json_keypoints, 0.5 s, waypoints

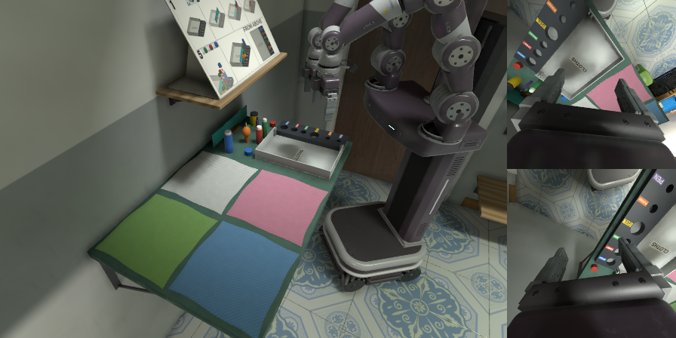R 351 -220 147, 0 0 -100, 0 100 0, 94. L 411 45 219, 0 0 -100, 0 100 0, 94. Base. Camera 786 887 704, -13 -76 -64, -98 17 -1
{"right": {"points": [351.7, -220.2, 266.9, 351.4, -276.9, 146.8, 351.4, -162.9, 147.1]}, "left": {"points": [411.4, 44.7, 339.5, 411.2, 102.0, 219.6, 411.2, -12.0, 219.3]}, "base": [0.0, 0.0, 0.000]}

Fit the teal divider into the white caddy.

{"right": {"points": [351.9, -219.4, 267.0, 351.6, -276.3, 146.9, 351.6, -162.3, 147.0]}, "left": {"points": [411.2, 45.9, 339.5, 411.0, 103.0, 219.6, 411.0, -11.0, 219.5]}, "base": [2.0, -12.4, 0.011]}
